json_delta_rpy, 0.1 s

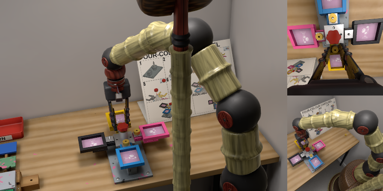R 501 331 106, 0 -1 -100, -9 100 -1, 33. Camera -799 341 1059, 84 -7 -54, -11 -99 -5

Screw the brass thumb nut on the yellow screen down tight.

{"arm": {"position": {"x": -0.1, "y": 0.2, "z": -0.4}, "rotation": {"roll": 0.2, "pitch": 0.2, "yaw": 10.9}, "grip": 0.13}}
